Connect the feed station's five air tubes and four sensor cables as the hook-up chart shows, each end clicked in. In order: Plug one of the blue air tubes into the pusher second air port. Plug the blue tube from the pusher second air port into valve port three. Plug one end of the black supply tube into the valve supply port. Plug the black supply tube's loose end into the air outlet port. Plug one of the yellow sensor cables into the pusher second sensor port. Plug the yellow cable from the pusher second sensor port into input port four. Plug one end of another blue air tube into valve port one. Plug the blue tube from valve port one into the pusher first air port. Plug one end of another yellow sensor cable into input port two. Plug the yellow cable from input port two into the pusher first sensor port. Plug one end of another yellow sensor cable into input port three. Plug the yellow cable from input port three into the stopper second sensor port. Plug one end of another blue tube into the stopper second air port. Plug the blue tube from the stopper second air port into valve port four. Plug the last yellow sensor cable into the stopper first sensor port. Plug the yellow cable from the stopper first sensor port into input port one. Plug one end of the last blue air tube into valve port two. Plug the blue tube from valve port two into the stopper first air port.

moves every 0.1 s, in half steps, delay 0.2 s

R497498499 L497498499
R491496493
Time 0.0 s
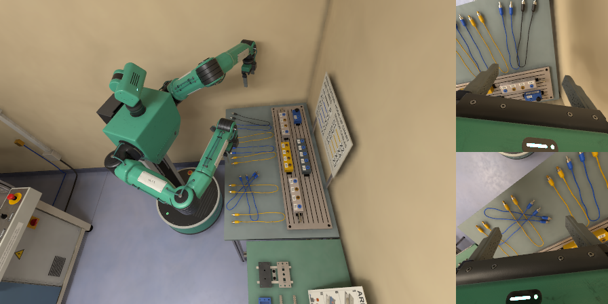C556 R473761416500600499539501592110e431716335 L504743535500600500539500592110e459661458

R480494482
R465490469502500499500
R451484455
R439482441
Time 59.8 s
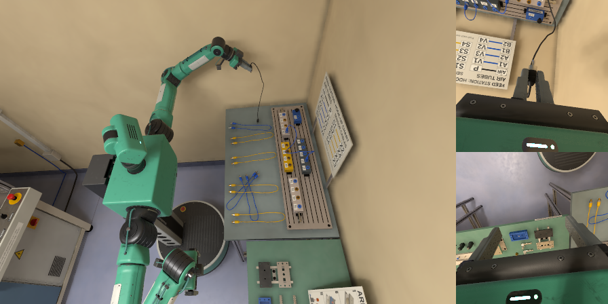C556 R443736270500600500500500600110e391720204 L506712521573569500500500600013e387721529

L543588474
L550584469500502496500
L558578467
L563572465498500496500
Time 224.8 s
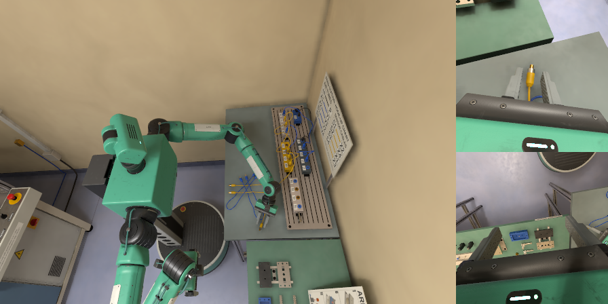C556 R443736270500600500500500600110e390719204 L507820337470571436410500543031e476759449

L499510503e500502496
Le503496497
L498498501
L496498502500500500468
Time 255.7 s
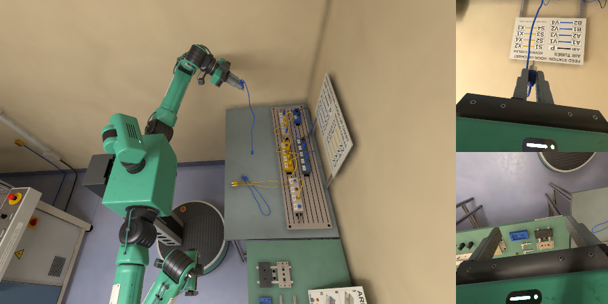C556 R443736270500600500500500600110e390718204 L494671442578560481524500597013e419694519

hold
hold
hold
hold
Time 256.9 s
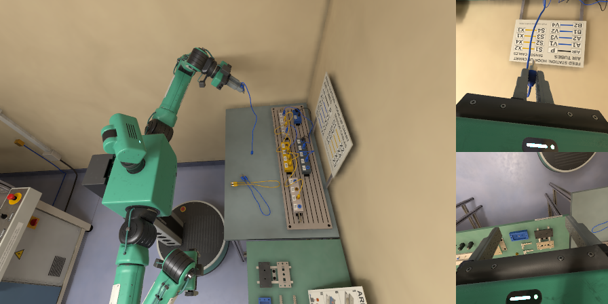C556 R443736270500600500500500600110e390719204 L495677441577561481524500597013e418696520

L514600481500500504500
L516608481500502504500
L516608481502502504500
L516608481502500504500
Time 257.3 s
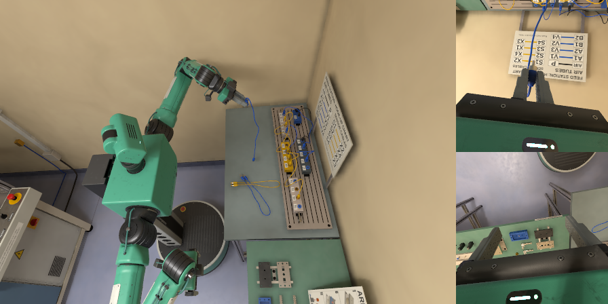C556 R443736270500600500500500600110e390719204 L499695438575563482524500597013e418700521

L515606479500500504500e512520497
L519604477500500506500
L523602473
L532596463502500504500
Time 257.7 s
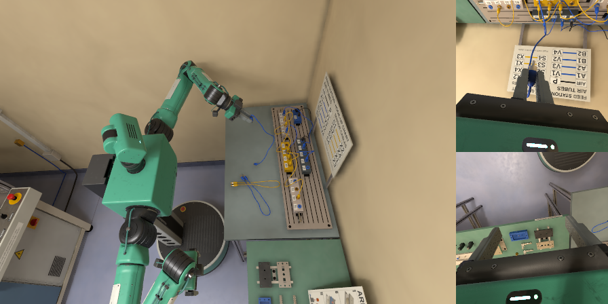C556 R443736270500600500500500600110e390719204 L503719433573566482524500597013e420707522

L542588455
L550580447501500502500e574514465
L552574444e578514457
L555570440e580518452
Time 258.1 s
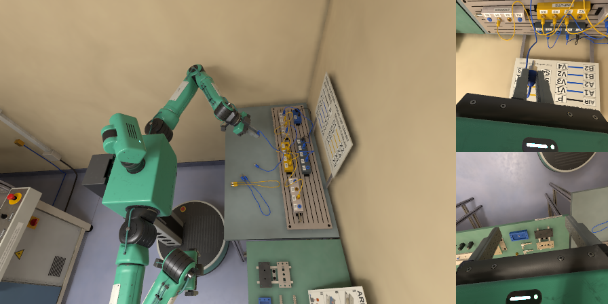C556 R443736270500600500500500600110e390718204 L513741423571568483524500597013e433712516

L555568440500502500500e576524449
L557568440501502502500e576524443
L558568441
L557568440
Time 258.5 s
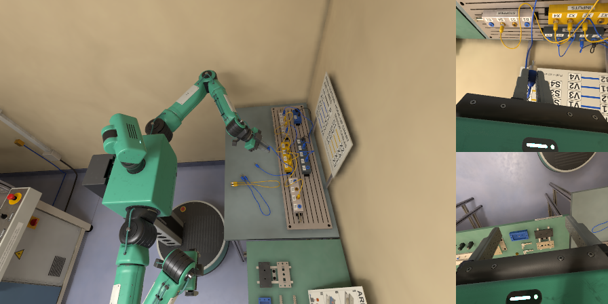C556 R443736270500600500500500600110e390719204 L524755412570569483524500597013e446715508

L557568440498500501500
L557568440
L559566439500500500500e555532430
L558564437e554532421
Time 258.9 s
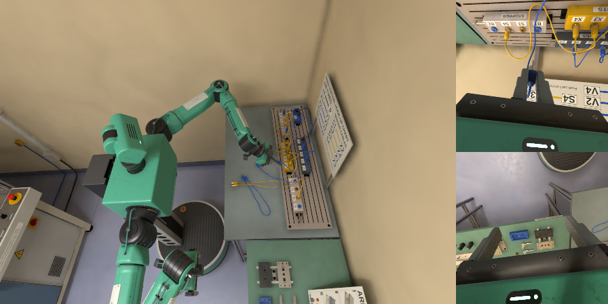C556 R443736270500600500500500600110e390719204 L536771399569570482525500597013e460722495

L556558431500500500500e552530416
L550552421
L545542414
L541536410
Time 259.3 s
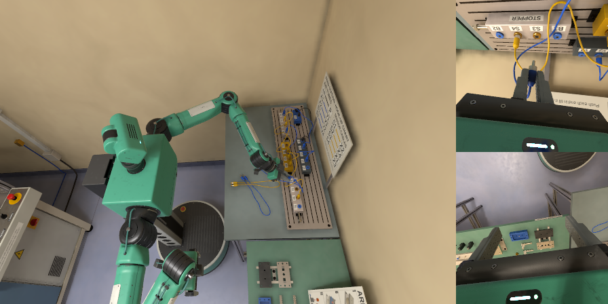C556 R443736270500600500500500600110e390718204 L549785384569570483525500597013e471729479

L535536412e533528402
L527538428e525524414
L520540449e516524433
L512536471
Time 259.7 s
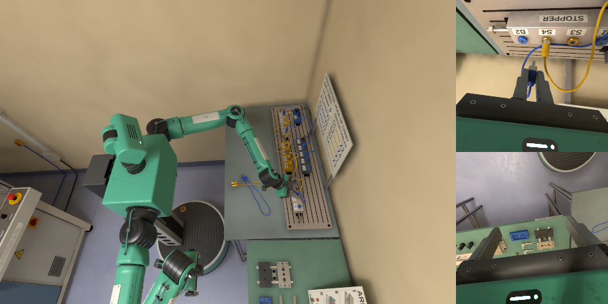C556 R443736270500600500500500600110e390719204 L557794365569570483525500597013e479736459

L505526487
L501514497
hold
hold
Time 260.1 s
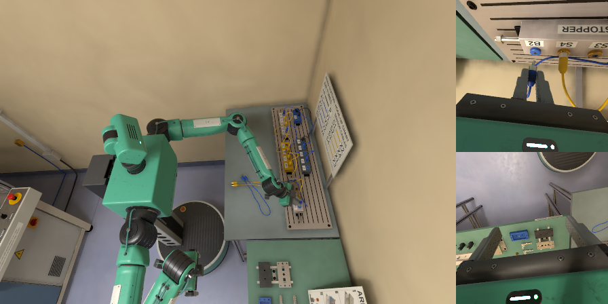C556 R443736270500600500500500600110e390719204 L559802359569570483524500597013e481741450

hold
hold
hold
L500496504
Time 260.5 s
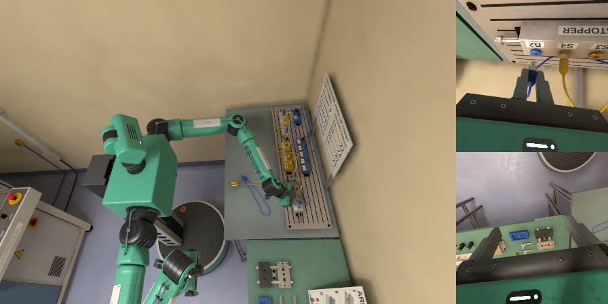C556 R443736270500600500500500600110e390719204 L559802359569570483524500597013e481741449

hold
hold
hold
hold
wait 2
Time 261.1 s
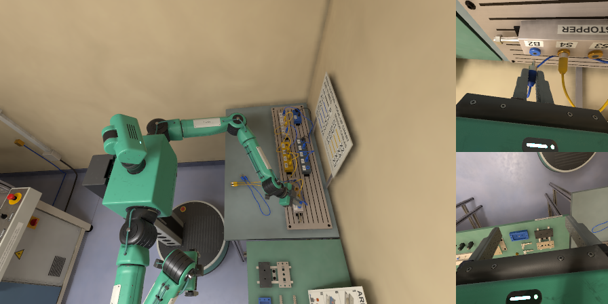C556 R443736270500600500500500600110e390719204 L560802359569570483524500597013e481741449

L497502503501500502500
L497508503
L496510502499500503500
L496510502
L496508502
L496508502
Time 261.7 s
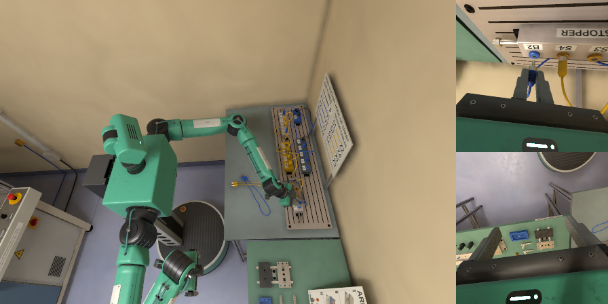C556 R443736270500600500500500600110e390719204 L560803359568571483524500597013e481742449

L498506501
L503502501
L503500503
L499502503
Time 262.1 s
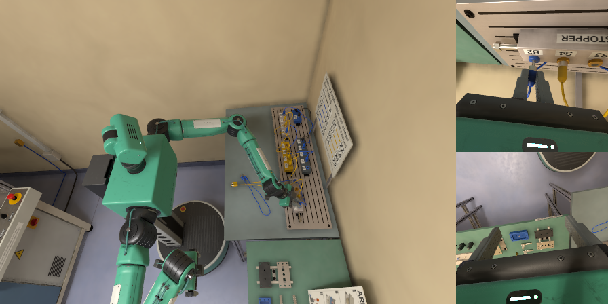C556 R443736270500600500500500600110e390719204 L559805359568571483524501597013e481743449

L497504503
L497508503
L499512503
L499514503
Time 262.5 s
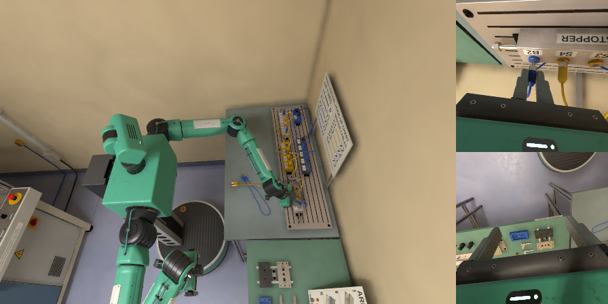C556 R443736270500600500500500600110e390719204 L560806359568571483524501597013e480744449

L498516501
L498518501
L499522503
L499524503
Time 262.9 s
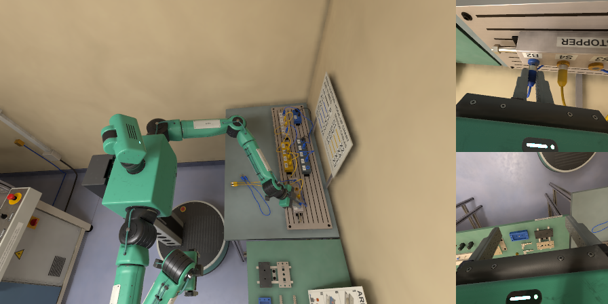C556 R443736270500600500500500600110e390719204 L560807359568571482524500597013e480745448

L499528503
L496526502
L496530502
L498536501e501508487
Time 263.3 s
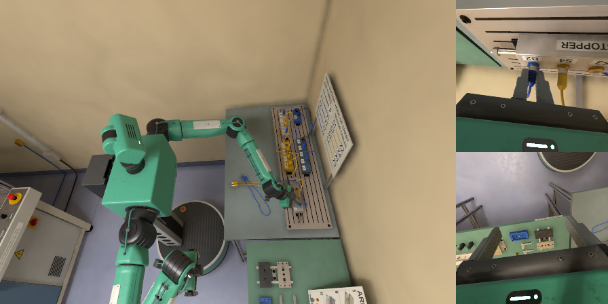C556 R443736270500600500500500600110e390719204 L560808359569570482524501597013e480746448

L501500502501500502500e501498497
L499500503502500504500
hold
hold
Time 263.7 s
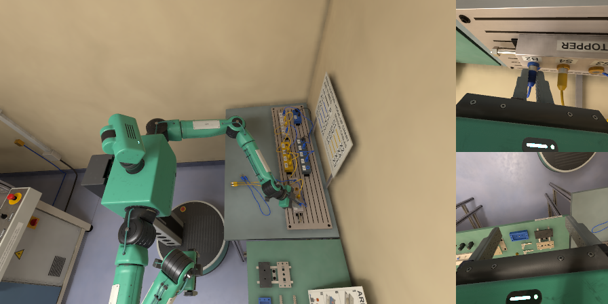C556 R443736270500600500500500600110e390719204 L560808359570569482524500597013e480746448

hold
hold
L496498502502500504500
L496494502
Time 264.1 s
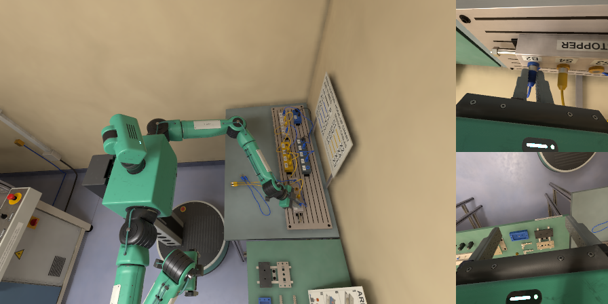C556 R443736270500600500500500600110e390719204 L560808359569570483524500597013e480746448

L496496502
L496498502
hold
hold
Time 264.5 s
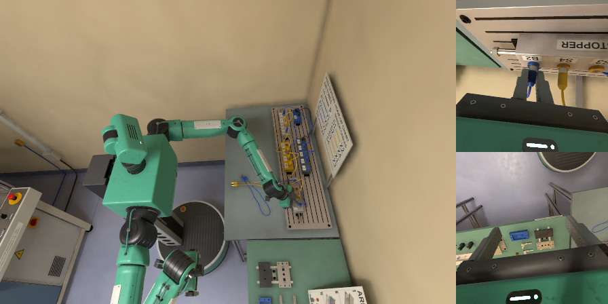C556 R444736270500600500500500600110e390719204 L560808359568572483524500597013e480745448

hold
L496500502500498500518
L494498502
L487488505
L479474507501500502500
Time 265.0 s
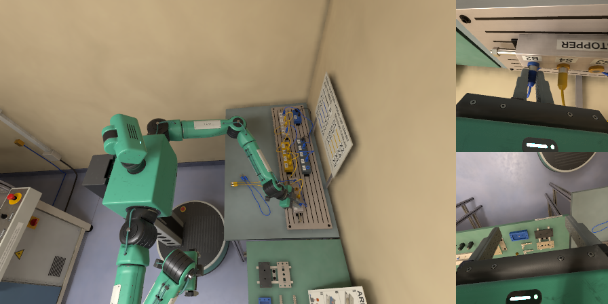C556 R443736270500600500500500600110e390719204 L560809359568572483524500597022e480746448

L467460509
L456446514502500504500
L446434516502500510500e500456532
L439428521504500516500e500446532
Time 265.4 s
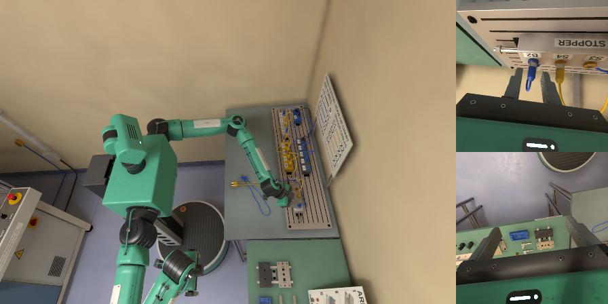C556 R443736270500600500500500600110e390719204 L555803360567572484523500597031e480742453

L438430532507502521500e496446538
L437438546507504527500e492452542
L442460563509506531500e486462549
L448480573510508535500e482472551
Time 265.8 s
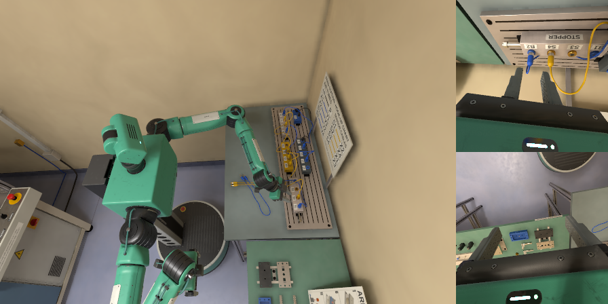C556 R443736270500600500500500600110e390718204 L542788365558580486525500597031e479731462

Re504504500 L453496580511510537500e480480551
L456502581510510535500e478484550
L456504583510510535500
L457504585512510534500
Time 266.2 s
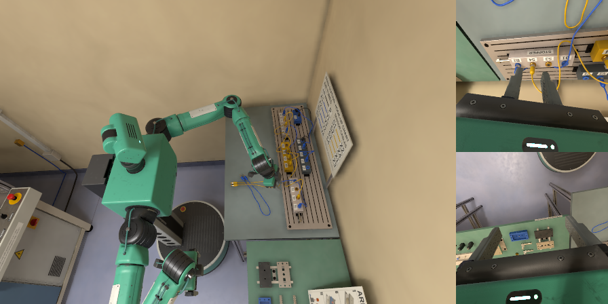C556 R443736270500600500500500600110e390718204 L533784378539591488530500595031e476727470

L457506585514510533500
L458504582514510533500
L458504582514510533500
L458504582514510533500e486490523
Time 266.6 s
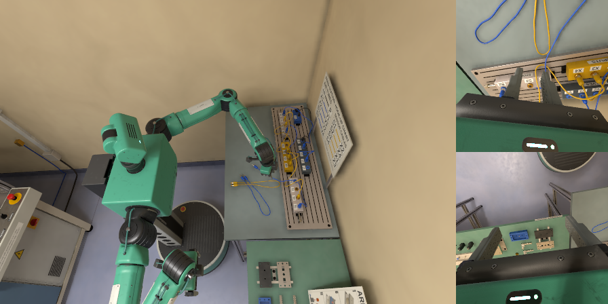C556 R443736270500600500500500600110e390718204 L523786397512599495538500592031e470725482

L456504583516510534500
L458504582517510532500
L458504582517510532500
L459504580517510530500
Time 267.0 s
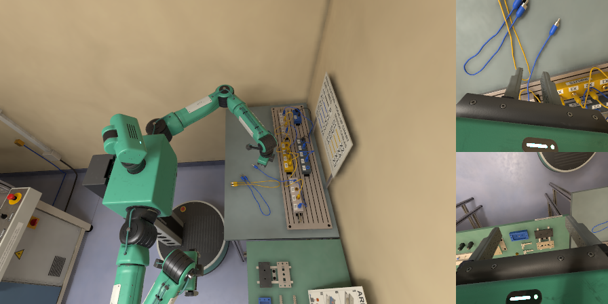C556 R443736270500600500500500600110e390719204 L515787412491600504544500590031e467723486

L464504569515510526500
L472502557513508521500
L477502540509504516500e499494503
L485500528506502510500
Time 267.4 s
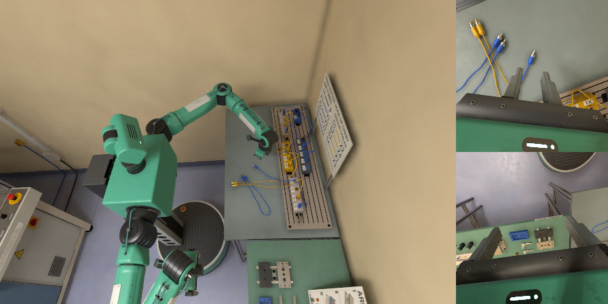C556 R443736270500600500500500600110e390719204 L507788428472594517551500586031e464723490

L491498515504502505500
hold
hold
hold
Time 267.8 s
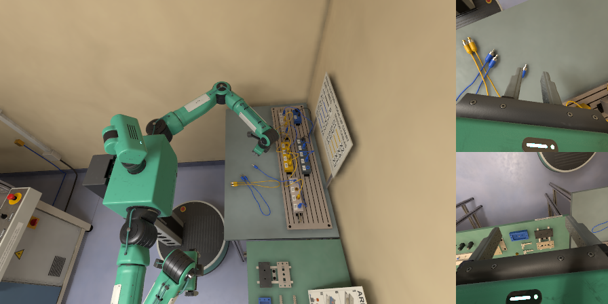C556 R443736270500600500500500600110e390719204 L504788434464591522553500585031e463722491

hold
L498500501
L498502501
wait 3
L497506499502502504500
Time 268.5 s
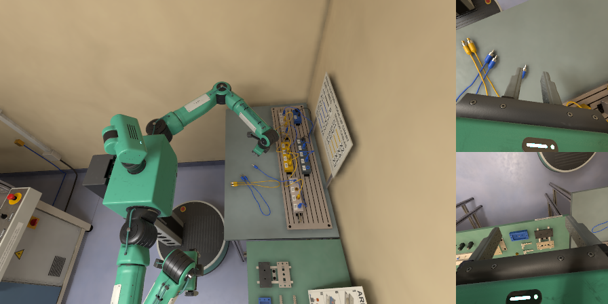C556 R443736270500600500500500600110e390719204 L504788434464591523553500585031e463723491

L497514497506504508500e519494477
L498526494511508515500e531490459
L500534494512510519500e539490447
Re502500499 L497544493516514524500e545490430
L497548493519516525500e549490415
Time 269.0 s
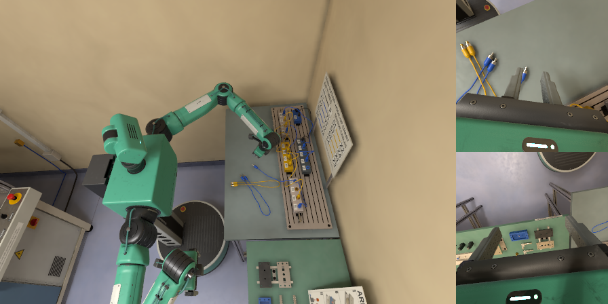C556 R443736270500600500500500600110e390719204 L504791434460587527556500583031e467722487

L499552492521516524500e543516415
L499558492520514522500e536540420
L498562494516512517500
L497558497511508511500
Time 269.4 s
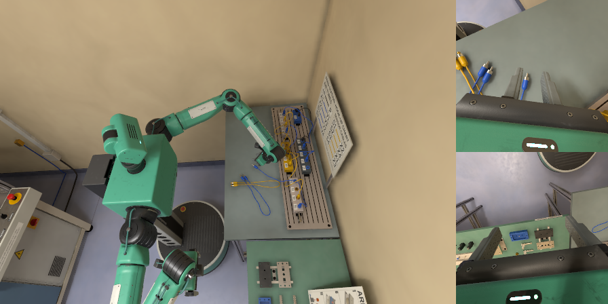C556 R443736270500600500500500600110e390719204 L504802431449574543564500576031e476721471

L496548500507504506500
L498532501
L498516501500502500500
hold
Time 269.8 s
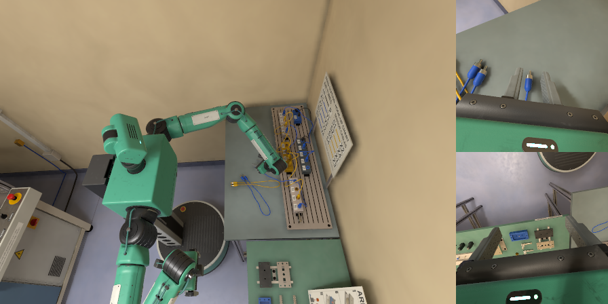C556 R443736270500600500500500600110e390718204 L504814430444564553569500572031e479731460

hold
hold
L500508500500498500500
L500520500
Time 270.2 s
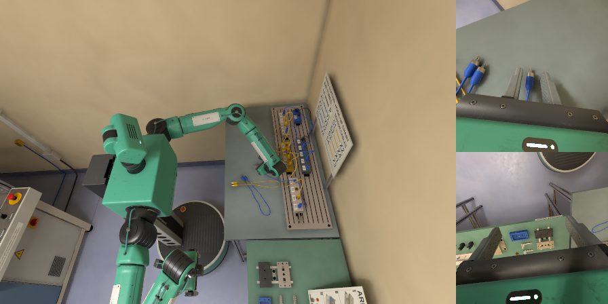C556 R443736270500600500500500600110e390718204 L504817430445564553570500572031e480733459

L498526501500498500500
L496524502499498498500
L496520502
L499516503
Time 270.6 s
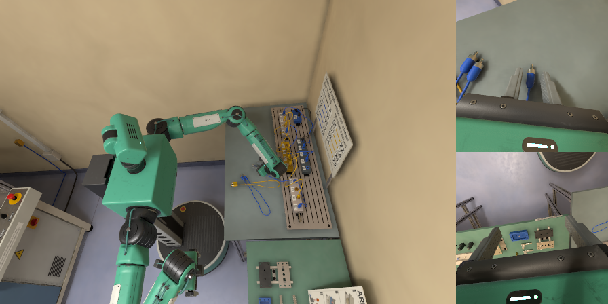C556 R443736270500600500500500600110e390718204 L504821430444564552568500573031e480735458

L499510503
L498504501
hold
L498498501500500500468
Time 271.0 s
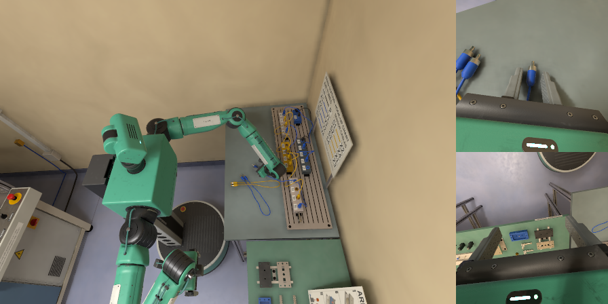C556 R443736270500600500500500600110e390718204 L504824430444564552568500573031e479738457

hold
hold
hold
L498496501
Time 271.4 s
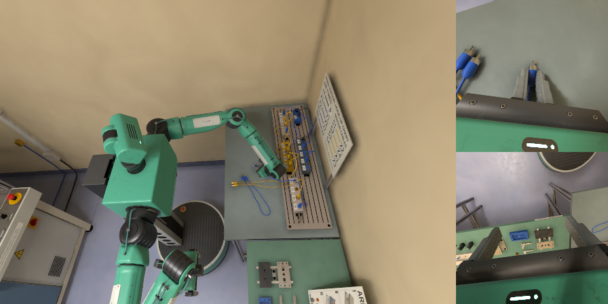C556 R443736270500600500500500600110e390718204 L504824430444564552568500573013e480738457

L500484500499500498500e502484499
L502468499497498497500
L509450496492496492500
L514438492488492488500
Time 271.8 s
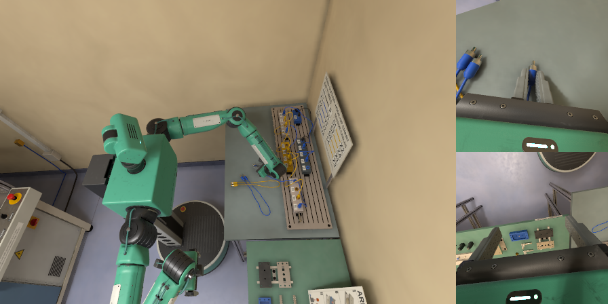C556 R443736270500600500500500600110e390719204 L504822429445565552568500573013e480737457

L523436488483488481500
L530442483480488478500
L535446481479486474500e491458530
L537450478480486472500
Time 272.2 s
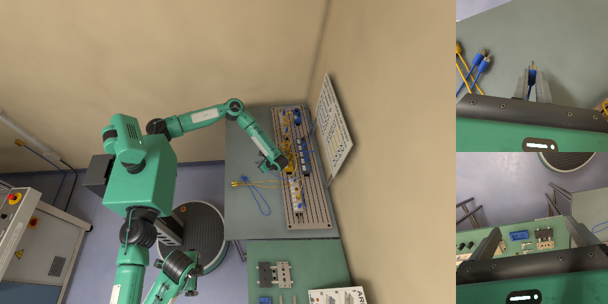C556 R443736270500600500500500600110e390719204 L509810427449575542563500577013e478728464

L537454478480486472500
L538458478480486472500
L544466475481486469500
L547472472481486469500
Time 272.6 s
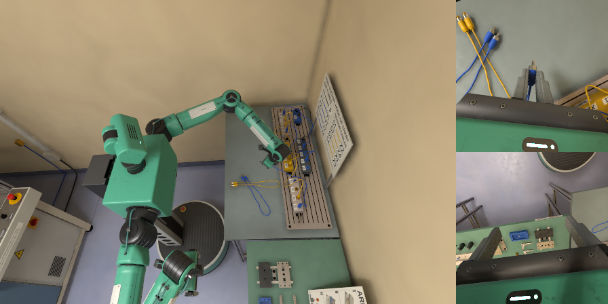C556 R443736270500600500500500600110e390719204 L517800422463589525555500583013e476720471

L551478470483486468500
L554480469483486468500e496490506
L554482469484486467500
L556482468484486467500
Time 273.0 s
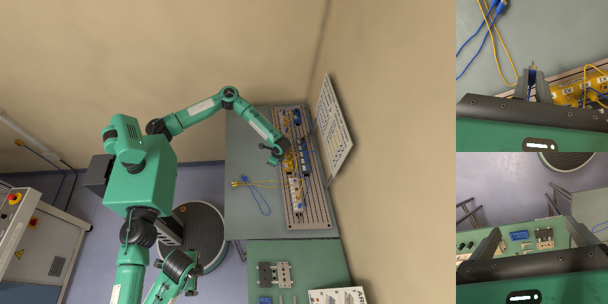C556 R443736270500600500500500600110e390719204 L528794416482598510546500589013e474717475

L554484469484486467500
L554484469486486467500
L554484469488486466500
L555482466488488466500e503496492
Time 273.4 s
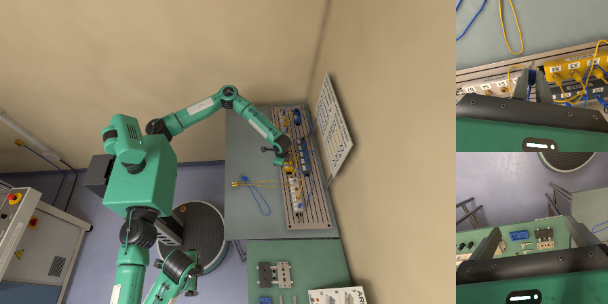C556 R443736270500600500500500600110e390719204 L541790408508600497535500594013e473716475

L554482469488488466500e506498489
L555484471490486465500e507500486
L558488478492486464500e508502484
L563494491492486464500
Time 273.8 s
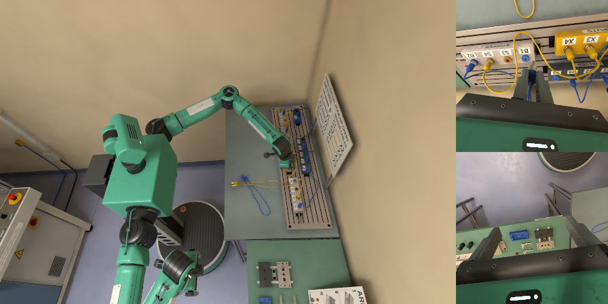C556 R443736270500600500500500600110e390719204 L552787402530595492527500596013e474716474

L569506521493488466500
L573522550494488470500
L569534569496490474500
L560540572498492479500e495534509
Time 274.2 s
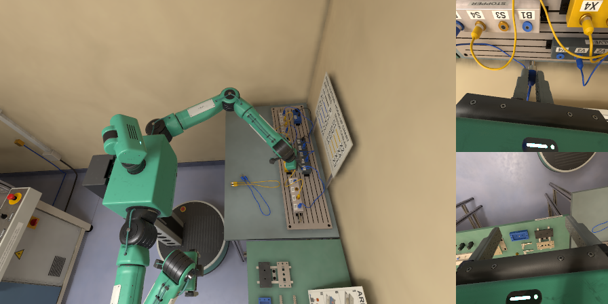C556 R443736270500600500500500600110e390719204 L567788402552585491517500599013e475718472

L545544562498494486500e497534503
L531546543500496489500e500534496
L517542525499498492500e503528492
L508530514500498496500e501522493
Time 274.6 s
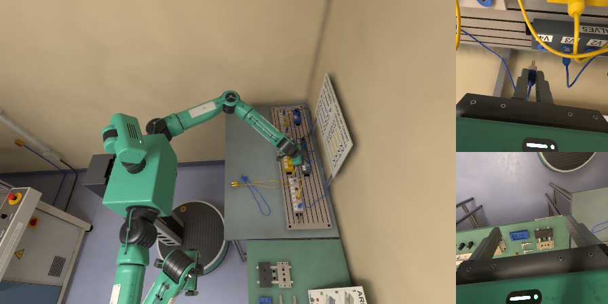C556 R443736270500600500500500600110e390718204 L579797415564577492512500599013e474725474

L501516508e503516492
hold
hold
hold
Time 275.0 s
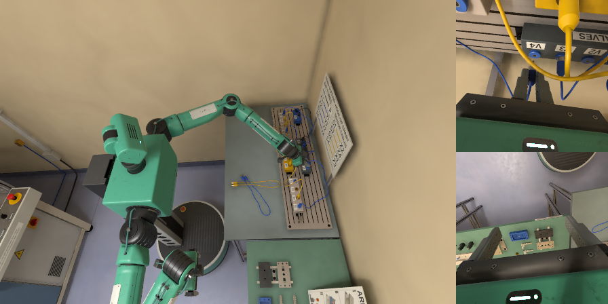C556 R443736270500600500500500600110e390719204 L581802417566575493511500599013e474729474

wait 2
L497500503
L493502503498500501500
L491506504
L493508503
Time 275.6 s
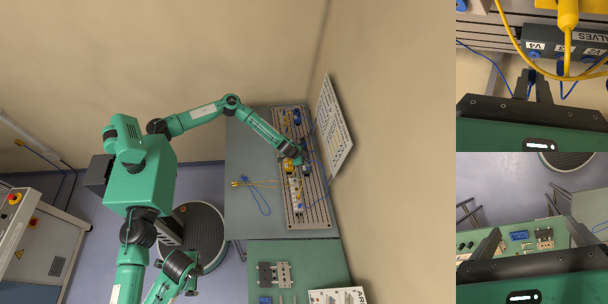C556 R443736270500600500500500600110e390718204 L581803418566575493511500599013e474729474

L496510500
L498508501
L498504501
L501502502
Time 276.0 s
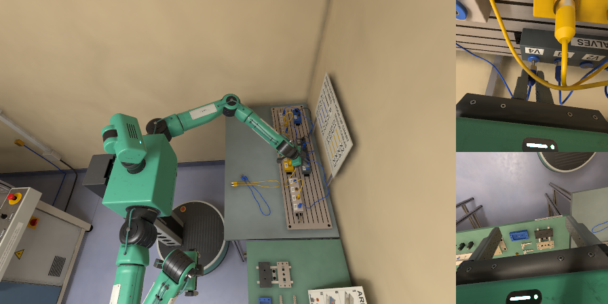C556 R443736270500600500500500600110e390718204 L580805418565575493511500599013e474730474

L503502501
L499502503
L499506503
L497510503
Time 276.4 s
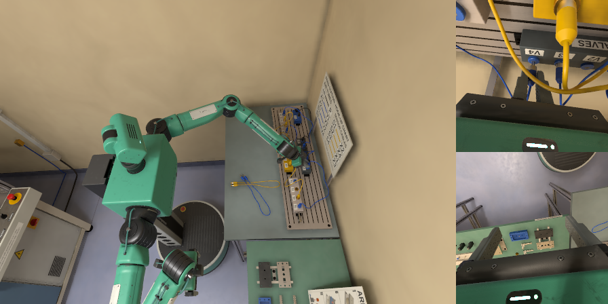C556 R443736270500600500500500600110e390718204 L580805418565576493511500599013e474731474

L496512502
L498516501
L498518501
L496518502
